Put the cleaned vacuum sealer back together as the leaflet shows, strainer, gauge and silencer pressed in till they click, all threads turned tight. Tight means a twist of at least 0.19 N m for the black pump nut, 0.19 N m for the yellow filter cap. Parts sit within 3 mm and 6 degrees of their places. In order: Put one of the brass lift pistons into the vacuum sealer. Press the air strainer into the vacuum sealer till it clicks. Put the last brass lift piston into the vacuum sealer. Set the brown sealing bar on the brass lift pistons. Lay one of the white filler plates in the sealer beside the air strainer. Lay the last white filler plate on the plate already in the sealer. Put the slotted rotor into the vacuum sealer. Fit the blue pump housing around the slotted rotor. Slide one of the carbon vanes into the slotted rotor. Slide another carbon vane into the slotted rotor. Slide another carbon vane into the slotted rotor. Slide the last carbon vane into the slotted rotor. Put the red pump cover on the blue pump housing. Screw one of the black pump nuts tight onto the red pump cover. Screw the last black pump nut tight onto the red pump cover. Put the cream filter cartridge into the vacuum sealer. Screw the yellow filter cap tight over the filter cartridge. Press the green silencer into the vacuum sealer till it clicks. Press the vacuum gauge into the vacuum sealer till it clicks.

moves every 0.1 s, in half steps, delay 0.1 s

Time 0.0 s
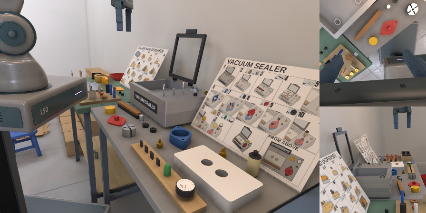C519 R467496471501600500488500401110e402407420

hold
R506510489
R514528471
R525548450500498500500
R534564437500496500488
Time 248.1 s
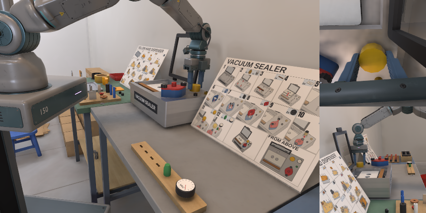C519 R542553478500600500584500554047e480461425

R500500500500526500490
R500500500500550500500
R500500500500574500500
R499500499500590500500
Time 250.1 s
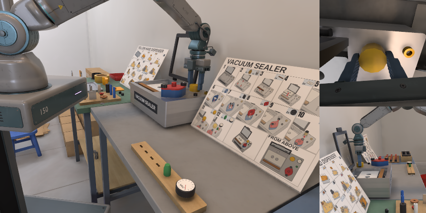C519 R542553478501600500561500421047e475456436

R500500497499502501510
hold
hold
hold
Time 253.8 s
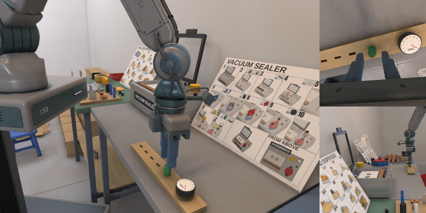C519 R508571360501600499532499405032e457442373

R501532501
R500524500
R500516500
R500508500
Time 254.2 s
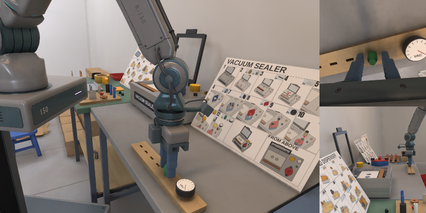C519 R508578360501600500532499405032e460446372

hold
hold
R500500500500500500468
hold
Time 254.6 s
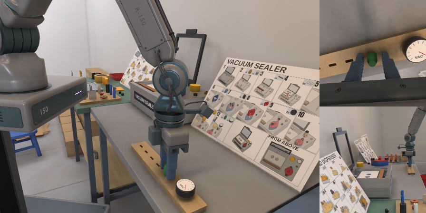C519 R508578360501600499532499405029e460446372

hold
hold
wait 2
R500478500
R501456504
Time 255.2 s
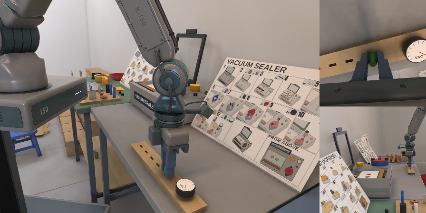C519 R508578360501600499532499405016e460447372

R510446529
R518448559
R530452589
R533456608
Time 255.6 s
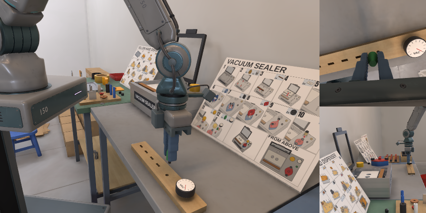C519 R511568366501600499532499405016e457440377

R537462615501502501500e510482561
R537464618e510488559
R538466617e511492560
R537468618e512494564
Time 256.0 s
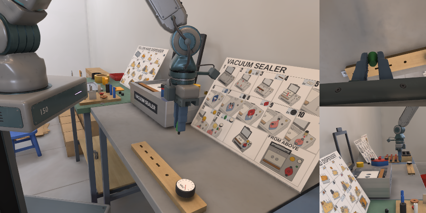C519 R518560390501600500531500405016e459436390

R538472619500502500500e514498563
R537472618
R537474618
R539476618
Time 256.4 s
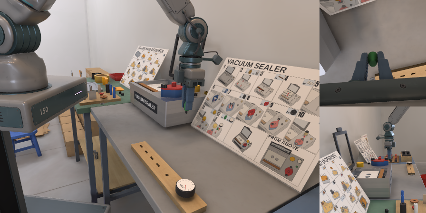C519 R526553415501600500530499405016e462435404

R538478619
R538478617501502499500
R533482608
R529488592
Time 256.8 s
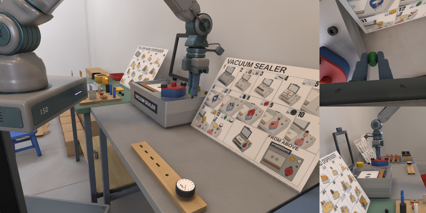C519 R534548440501600500530500404016e466439417

R522496572500500500500
R517502552
R509504527
hold
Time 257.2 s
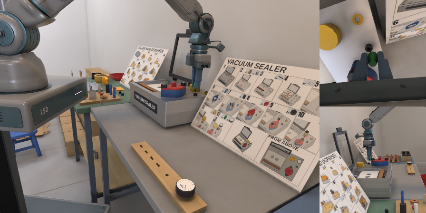C519 R539547456501600500529500404016e470444426

hold
hold
hold
R500504500
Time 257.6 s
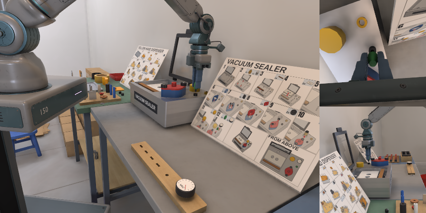C519 R540547457501600500529500404016e470444426

R501508501499500499500
R501512501
R500512500
R500510497
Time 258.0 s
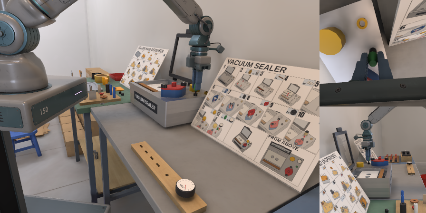C519 R540549458501600499529499404016e470445427

R500512497
R500514500
R500510500
R500510500
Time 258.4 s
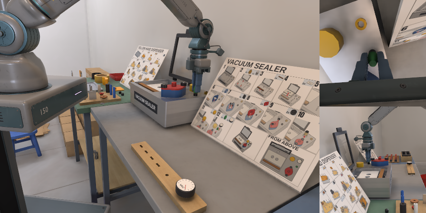C519 R540551457502600499529499404016e471446427

R500514500
R500518500
R500524500
R500528500
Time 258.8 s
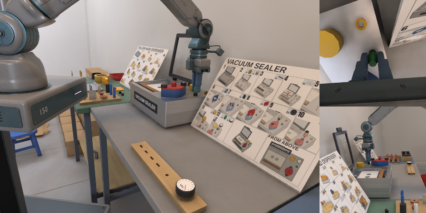C519 R540551458502600499529499404016e471446427

R503502500
R501502499
hold
hold
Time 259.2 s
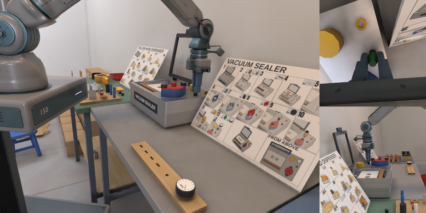C519 R540551458501600499529499404016e471446427

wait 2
R500502500
hold
R499502499
R499506499
R499510499
R499514499
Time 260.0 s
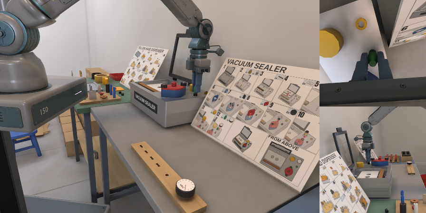C519 R540551458502600500529499404016e471446427

R499518499
R499522499
R499526499
R499532499
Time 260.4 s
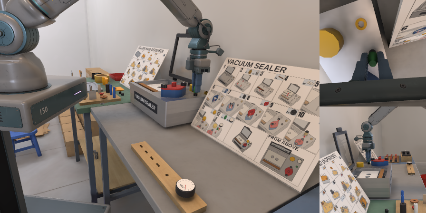C519 R540551458502600500529499404016e471446427

R499536499
R500538497
R499542499
R499544499
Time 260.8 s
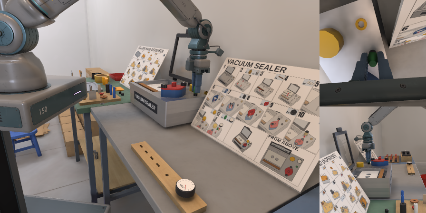C519 R540552458503600500529499404017e471447427

R503502500499500501500
R501498499
hold
R501498499500500500500
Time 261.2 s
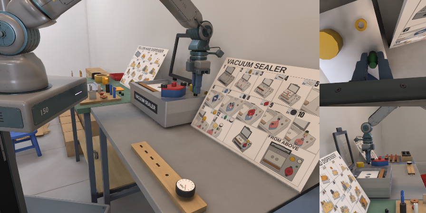C519 R540553458502600500529499404016e471447427

hold
hold
R500500500500500500500
hold
hold
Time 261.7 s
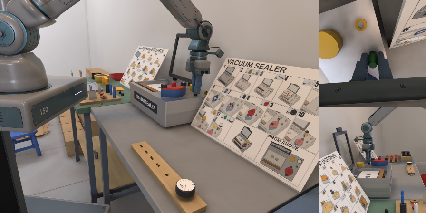C519 R540553458502600500529499404016e471447427

hold
R500500500500500500512
hold
hold
hold
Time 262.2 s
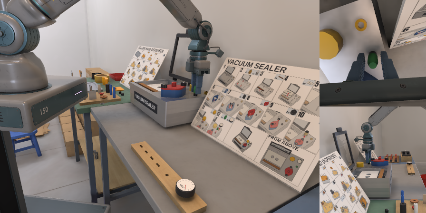C519 R540553458503600500529499404028e471446427

hold
hold
R499468499499500501500
R498440491499502501500
R492444464500506500500
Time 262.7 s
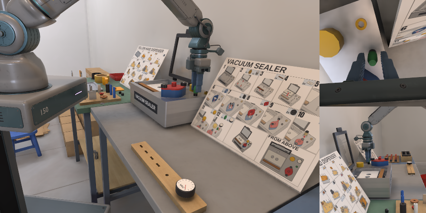C519 R540549457502600499529499404028e471446427

R484474428500512497500
R481498399502518496500
R477508383502520493507
R476518378502520493500
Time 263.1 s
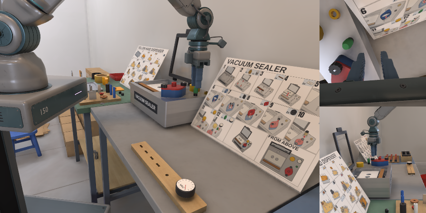C519 R537544441504600500519499402030e465438421

R475522377502520493510
R475524377500522494500
R476524378500522494510
R476528378499520493500
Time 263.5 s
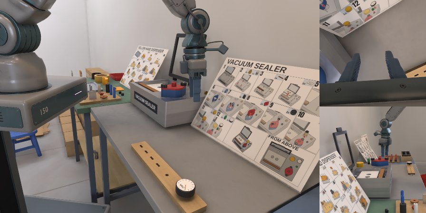C519 R531549415509600500504499400055e460433409

R476528378499520493500
R476528378499520493500
R476530378499520493500
R476534378499520493500
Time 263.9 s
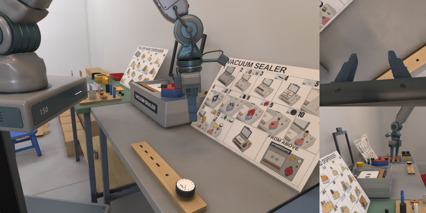C519 R526555389514599498489499401055e458432398

R476534378499520493500
R475536380497520494500
R476536381497520494500
R480534394497518494500
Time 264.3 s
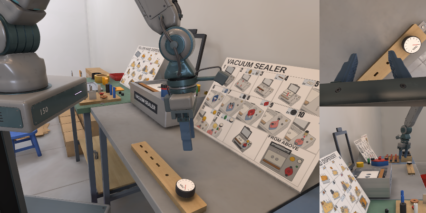C519 R521562364518598494475499403055e457436385

R482532408499516496500
R485528430499512496500
R490522450499510496500
R496512474
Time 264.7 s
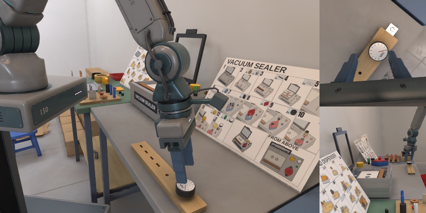C519 R517569346521597492465499407055e457441374

R499504490
hold
hold
R501512504
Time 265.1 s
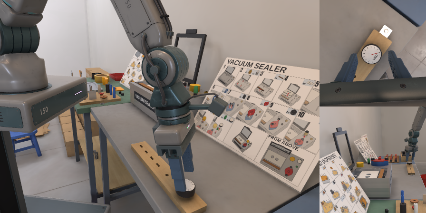C519 R517570344522597491463499407055e457442372

R503524506499498499500
R503528503
R500522500
R500518500
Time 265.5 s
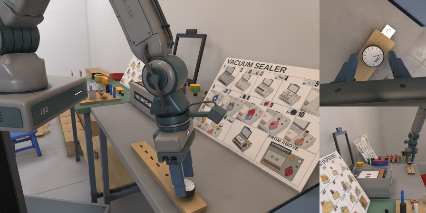C519 R517574344522597491464499407055e458445372

R501514501
hold
hold
R499500499500500500460
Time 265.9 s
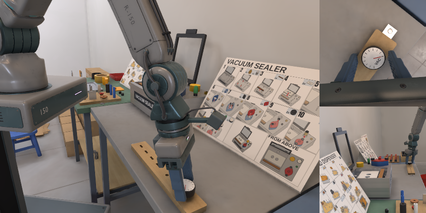C519 R517577344522597491464499407055e460447371

R499500499500500500460
R500500500500500500460
R500500500500500500490
R500500500500500500490
R500500500500500500490
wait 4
R500478500
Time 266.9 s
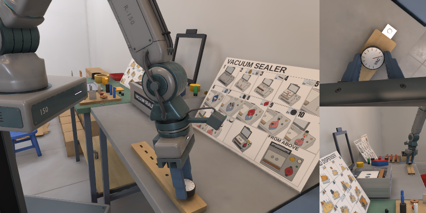C519 R517577344522597490464499407040e460447371

R501456507
R508442530
R517442560
R527444589
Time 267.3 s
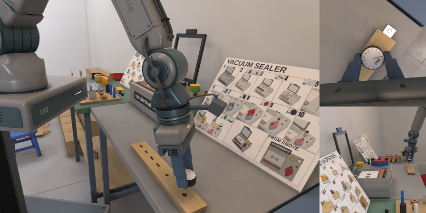C519 R518569347523597491464499407040e457442374

R532446606
R532450616
R532452616
R532454616
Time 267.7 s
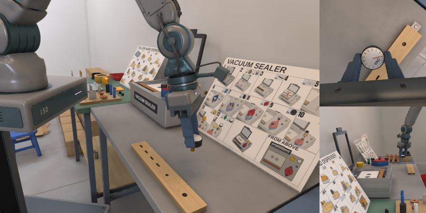C519 R524558368522597490464499407040e457433391

R534456618e494482570
R535460619
R535460619501502499500
R535464622
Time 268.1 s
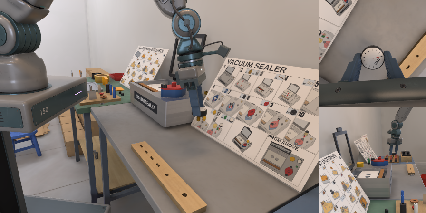C519 R531548393522597490464499407040e457430407

R534466621
R535470622
R535472622
R535476622
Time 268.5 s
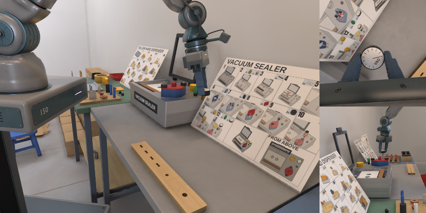C519 R539541419523597491463500407040e457430422

R535480622
R536490624
R535498622
R531514609
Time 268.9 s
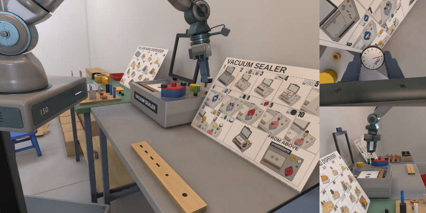C519 R546537445523597491463500407040e460435434

R525528590
R517540557
R510540529
R505526509
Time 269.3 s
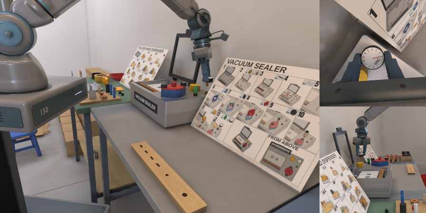C519 R552542464522597491463500407040e465445445

hold
hold
hold
R499500499
R499504499
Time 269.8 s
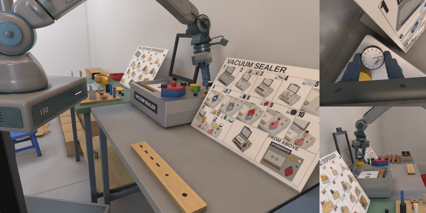C519 R553546465523597491463500407040e466447446

R500508500499500501500
R500510500
R500510500
R500510500
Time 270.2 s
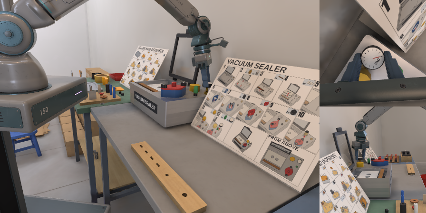C519 R553547465522597490463499407040e466448446

R500510500
R500512500
R499510499
R500510500
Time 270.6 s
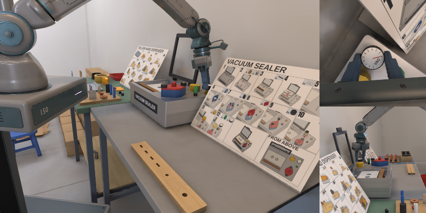C519 R553550465522597490463499407040e467449447

R500514500
R500520500
R500524500
R500528500
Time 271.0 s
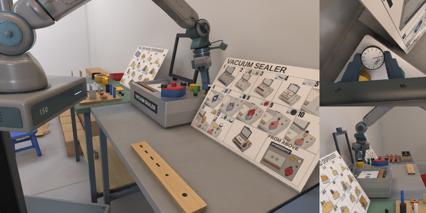C519 R553550465523597490463499407040e467449447

R500532500
R499536499
R501502501
R500502500500500503500
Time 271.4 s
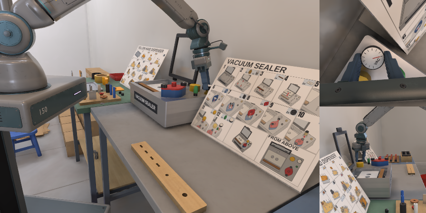C519 R553550465524597490463500407040e467449447

hold
hold
hold
hold
hold
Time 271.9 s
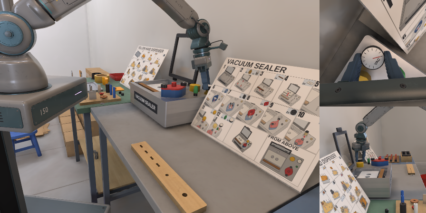C519 R553550465523597490463500407040e467449447

R499502499500498503500
R497504497
R499508499
R497512500
R499516499
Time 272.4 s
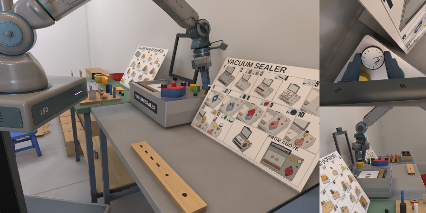C519 R553550465523597491464500407040e467449447

R499520499
R499524499
R499530499
R497534500
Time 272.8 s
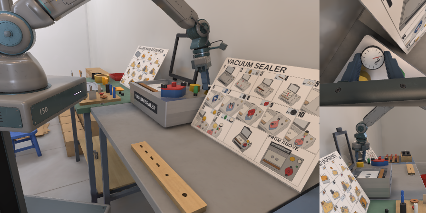C519 R553550465523597491464500407040e467449447

R497538500
R499542499
R499546499
R499548499
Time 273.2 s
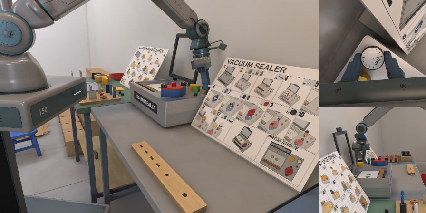C519 R553550465524597491463500407040e467450447

R504504502500500500500
R500498500500498503500
R500498500
hold
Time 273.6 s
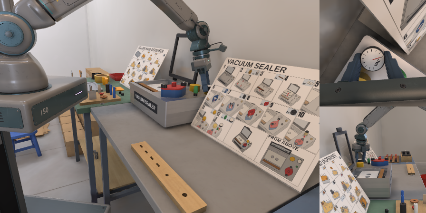C519 R553551465523597491463500407040e467450447

hold
hold
R500498500500500503510
R499498499500500503509
hold
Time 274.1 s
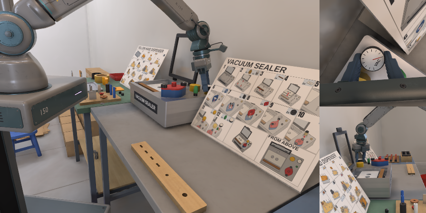C519 R553551465523597491463500407042e467450447

hold
hold
hold
R497476500
R493452498
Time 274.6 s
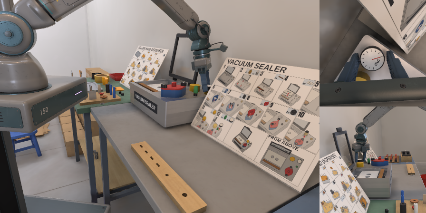C519 R553551465522597491463499407049e468450447

R471438489
R443440479500500500508
R415444472
R393450465499500501525
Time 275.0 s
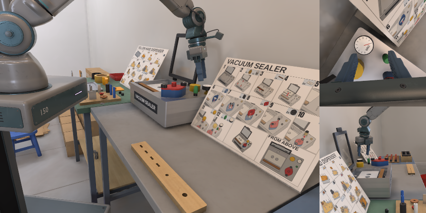C519 R544539462522597491463500407057e461440444

R383456460
R382462459
R382466459501500501500
R382470459
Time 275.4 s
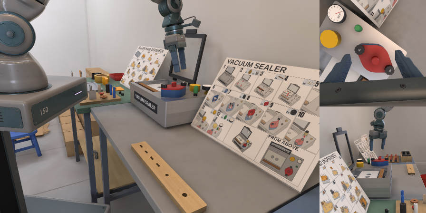C519 R520530454522597491463499407080e442423438

R390478462
R404486468
R426496475
R449504482
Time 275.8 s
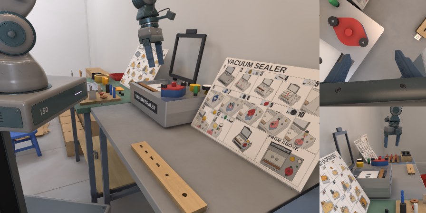C519 R498526447522597491464500407080e424412430

R472506490
hold
hold
hold
